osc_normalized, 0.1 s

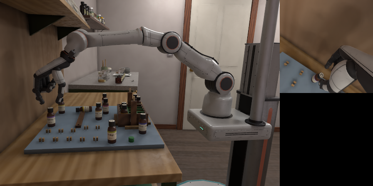R 900 97 142, -1 0 -100, 100 1 -1, 26, tips 21 33 176, 22 100 178, 9 62 105, -14 57 94, -30 55 84. Base. Camera 626 1004 365, -13 -97 -21, -99 13 2

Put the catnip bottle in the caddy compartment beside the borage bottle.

[0.001, -0.001, 0.003, 0.000, 0.000, 0.000, 0.62, 0.000, 0.000, 0.000, 0.000, 0.000, 0.000, 0.000, 0.000, 0.000, 0.000, 0.000, 0.000, 0.000, 0.000, 0.000, 0.000, 0.000, 0.000]
